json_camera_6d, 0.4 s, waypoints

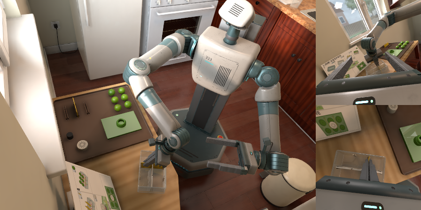R -53 270 1072, -52 54 66, 2 -76 65, 2. L 203 182 906, -99 -15 8, 15 -51 84, 128. Base. Camera 1041, 11 -65 -75
{"right": {"position": [-0.053, 0.270, 1.072], "rotation": [-0.857, -0.346, -0.383, 0.020, -0.764, 0.645], "gripper": 0.002}, "left": {"position": [0.203, 0.182, 0.906], "rotation": [0.082, -0.845, -0.528, 0.147, -0.514, 0.845], "gripper": 0.128}, "base": [0.000, 0.000, 0.000]}

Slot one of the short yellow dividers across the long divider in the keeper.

{"right": {"position": [-0.052, 0.270, 1.072], "rotation": [-0.856, -0.347, -0.383, 0.020, -0.763, 0.646], "gripper": 0.017}, "left": {"position": [0.203, 0.182, 0.906], "rotation": [0.081, -0.846, -0.527, 0.147, -0.513, 0.846], "gripper": 0.128}, "base": [0.000, 0.000, 0.000]}
